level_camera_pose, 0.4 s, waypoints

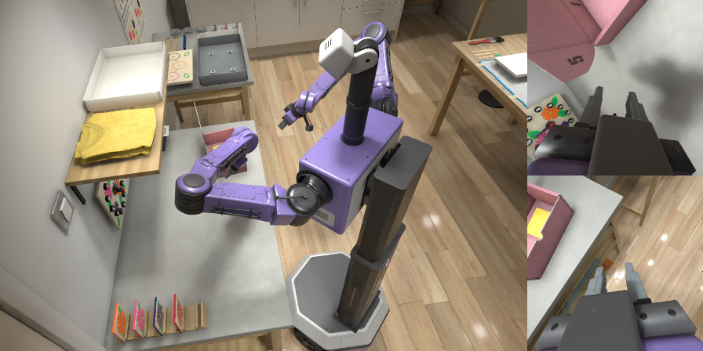R 34 1027 1232, -44 82 37, 64 0 77, 34. L -211 988 924, -48 87 15, 69 47 -55, 41. Base. Camera 1150, -4 74 67, 100 6 0
R508757558456582537564500577034 L447747481452587515569547445041 B500500500

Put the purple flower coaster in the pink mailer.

L438751441471595487593525471041
